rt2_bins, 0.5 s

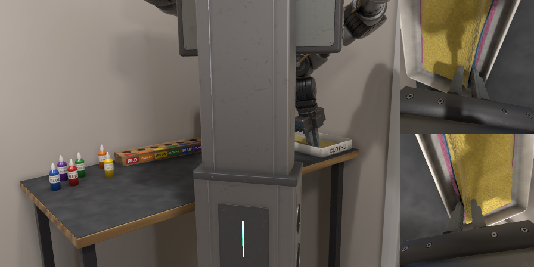R 510 -87 31, 23 -16 -96, 79 -55 28, 16. L 611 55 30, 22 -16 -96, -79 55 -27, 16. Base. Camera -963 -195 425, 92 33 -23, 32 -94 -4

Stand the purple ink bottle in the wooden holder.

0 119 133 152 133 134 128 204 119 133 152 133 135 128 204 128 128 128
